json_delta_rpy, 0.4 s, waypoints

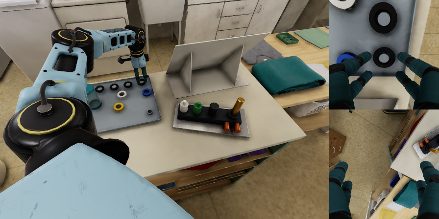R 541 -179 488, 0 0 -100, 0 100 0, 112, tips 19 -66 131, 19 66 131, -19 66 131, -19 -66 131. L 459 602 51, 0 -1 -100, 50 87 0, 41, tips 19 29 131, 19 -28 131, -19 -29 131, -19 29 131. Base. Head 46 52. Camera 106 56 597, 42 44 -79, 72 -69 0

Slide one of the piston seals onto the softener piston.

{"right": {"position": {"x": 0.3, "y": -0.1, "z": 0.0}, "rotation": {"roll": 0.1, "pitch": -0.1, "yaw": 0.0}}, "left": {"position": {"x": 0.3, "y": 0.3, "z": -29.2}, "rotation": {"roll": 0.2, "pitch": 0.3, "yaw": -0.6}, "grip": 0.13, "thumb": {"thumb_x": 0.0, "thumb_y": -11.0, "thumb_z": 0.0}, "index": {"index_x": 0.0, "index_y": 6.0, "index_z": 0.0}, "middle": {"middle_x": 0.0, "middle_y": 11.0, "middle_z": 0.0}, "ring": {"ring_x": 0.0, "ring_y": -11.0, "ring_z": 0.0}}, "base": {"forward": 0.4, "left": -0.1, "turn_left": 0.0}, "head": {"pan": -0.1, "tilt": 0.0}}
